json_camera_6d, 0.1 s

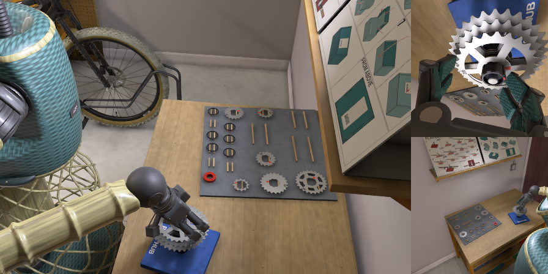R -44 212 1096, 35 46 81, -64 -52 57, 83. Camera 1044, 1 -74 -67
{"arm": {"position": [-0.044, 0.212, 1.096], "rotation": [-0.683, 0.722, -0.109, -0.638, -0.518, 0.569], "gripper": 0.083}}

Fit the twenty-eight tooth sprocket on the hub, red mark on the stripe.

{"arm": {"position": [-0.044, 0.216, 1.099], "rotation": [-0.683, 0.722, -0.109, -0.638, -0.518, 0.570], "gripper": 0.074}}
